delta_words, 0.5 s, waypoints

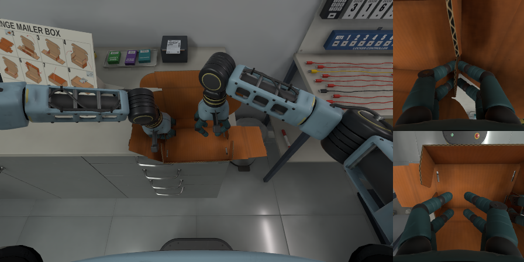R 47 505 344, 0 100 0, -100 0 -5, 19, tips 18 -18 130, 19 18 129, -19 17 129, -19 -17 130. L -110 556 366, 9 95 30, -99 10 -2, 0, tips 18 4 130, 19 -9 131, -19 -10 130, -19 2 129. Base. Head 0 56. Camera 1486, 0 83 55, 100 0 0

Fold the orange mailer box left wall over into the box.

R right 63 down 23 tipnear 6 open 8t500495501i500504502m500506501r500495502 L right 1 down 5 tipnear 1t500477484i500535474m500535475r500470477 B500500500
